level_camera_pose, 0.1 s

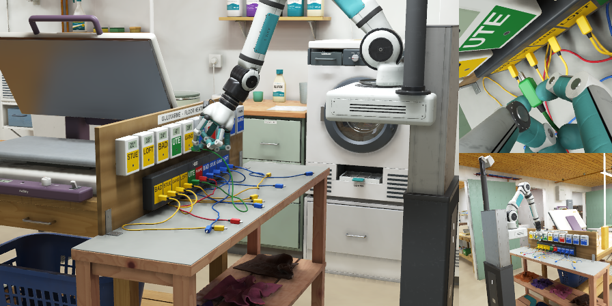R -92 378 2171, -55 83 -9, 78 47 -40, 39, tips 0 28 100, 12 -2 143, 16 22 108, -16 22 108, -12 -2 143. Base. Camera 562, 0 18 98, 100 0 0
R477595793445583491578547460039t500500500i500500500m500500500r500500500l500500500 B500500500

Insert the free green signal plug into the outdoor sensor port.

R472595795443582493575549455039i483500489r500500499l517501489
